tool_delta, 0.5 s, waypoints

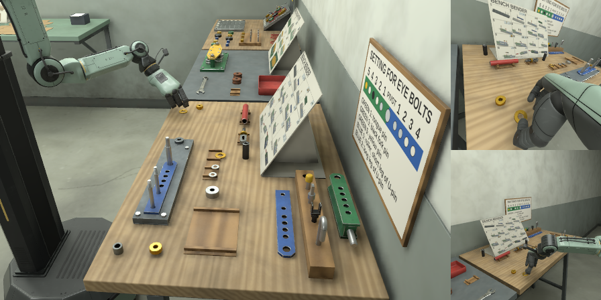R -186 592 1382, 31 93 22, 58 0 -82, 28, tips 22 24 129, 22 89 130, 8 52 90, -13 49 80. Base. Camera 626, -1 50 86, 100 1 0

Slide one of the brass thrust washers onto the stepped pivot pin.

R496500535500500500501t499500500i500500500m500500500r500499500 B500500500
